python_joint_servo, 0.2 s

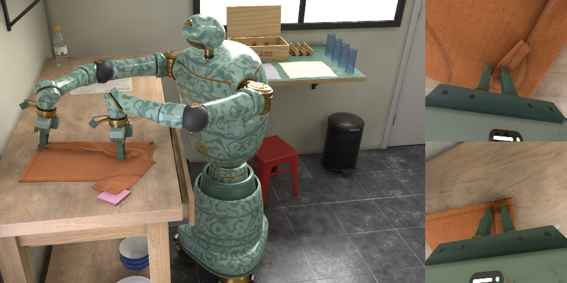R joints 108 22 -89 48 -135 107 33, 718 -260 907, 17 -15 -97, -65 -76 0, 21. L joints 110 8 -92 79 131 -110 67, 543 -7 905, 0 1 -100, -65 -76 -1, 22. Torso joints 202. Base. Camera 1245 1217 1737, -60 -63 -49, -73 68 1
right.servo_j([1.877, 0.383, -1.556, 0.844, -2.359, 1.860, 0.577])
right.gripper.move(0.021)
left.servo_j([1.926, 0.138, -1.597, 1.385, 2.289, -1.926, 1.165])
left.gripper.move(0.022)
torso.move(0.202)
base.move(0.000, 0.000, 0.000)

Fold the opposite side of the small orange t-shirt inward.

right.servo_j([1.877, 0.354, -1.560, 0.823, -2.373, 1.844, 0.595])
right.gripper.move(0.026)
left.servo_j([1.920, 0.149, -1.594, 1.364, 2.285, -1.933, 1.138])
left.gripper.move(0.026)
